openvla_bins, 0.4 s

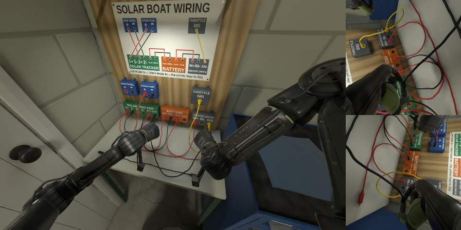R 169 129 533, 63 18 75, -60 -50 62, 3, tips 18 34 106, 18 58 108, 6 45 63, -10 43 56, -22 41 51. L -133 92 604, -45 1 89, -87 19 -45, 3, tips 18 -34 106, 19 -58 108, 6 -45 63, -10 -43 56, -22 -42 51. Base. Head -2 39. Camera 583, 0 -78 -63

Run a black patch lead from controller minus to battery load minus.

139 116 145 129 83 92 0 128 128 128 128 128 128 128 128 128 128 128 128 128 128 128 179 125 162 124 164 171 0 128 128 128 128 128 128 128 128 128 128 128 128 128 128 128 128 128 128 128 128
